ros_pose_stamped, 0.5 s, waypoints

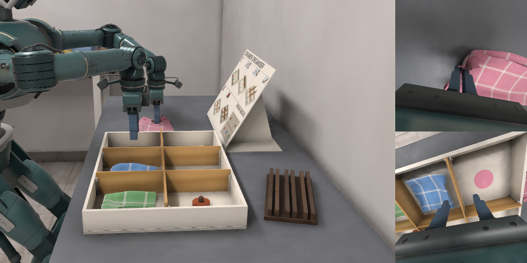R 417 -255 911, 1 0 -100, 3 100 0, 52. L 484 171 813, 1 -4 -100, 1 -100 4, 6. Base. Camera 467 -1466 1321, 10 94 -32, 100 -10 2
right_pose: {position: {x: 0.4165, y: -0.2546, z: 0.9113}, orientation: {x: 0.017, y: 1.000, z: 0.001, w: 0.005}}
right_gripper: {position: 0.0523}
left_pose: {position: {x: 0.4837, y: 0.1710, z: 0.8132}, orientation: {x: 1.000, y: 0.005, z: 0.003, w: 0.019}}
left_gripper: {position: 0.0065}
base: {forward: 0.0000, left: 0.0000, turn_left: 0.000}

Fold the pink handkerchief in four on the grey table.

right_pose: {position: {x: 0.4176, y: -0.2539, z: 0.9109}, orientation: {x: 0.017, y: 1.000, z: 0.000, w: 0.005}}
left_pose: {position: {x: 0.4833, y: 0.1668, z: 0.8152}, orientation: {x: 1.000, y: 0.004, z: 0.001, w: 0.017}}
left_gripper: {position: 0.0000}
base: {forward: 0.0000, left: -0.0004, turn_left: 0.000}
